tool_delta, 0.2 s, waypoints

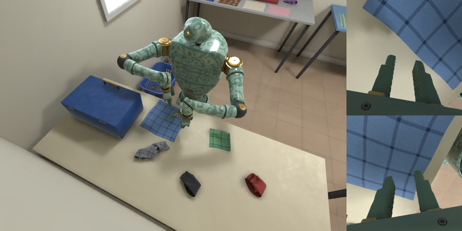R -11 860 686, 18 98 -9, -3 10 99, 29. L 71 869 521, -8 100 5, -4 -5 100, 26. Base. Camera 960, 1 83 56, 100 -1 0

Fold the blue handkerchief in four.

R499511501498504482500 L520495501502499482500 B500500500
